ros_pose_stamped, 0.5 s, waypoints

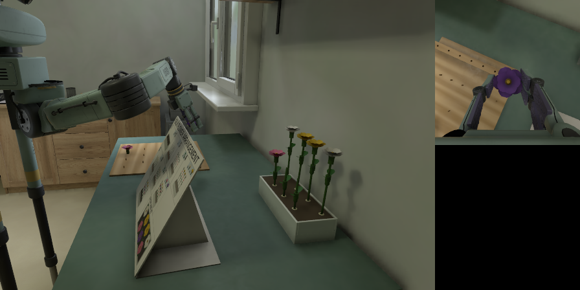R 702 169 195, 42 20 -89, 41 -91 -1, 48. Base. Camera 566 -929 465, 20 93 -31, 98 -21 2
pose: {position: {x: 0.7019, y: 0.1686, z: 0.1955}, orientation: {x: -0.950, y: -0.201, z: -0.233, w: 0.055}}
gripper: {position: 0.0484}
base: {forward: 0.0000, left: 0.0000, turn_left: 0.000}

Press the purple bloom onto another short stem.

pose: {position: {x: 0.7745, y: 0.0000, z: 0.2051}, orientation: {x: -0.940, y: -0.244, z: -0.230, w: 0.065}}
gripper: {position: 0.0393}
base: {forward: 0.0000, left: -0.0001, turn_left: 0.000}
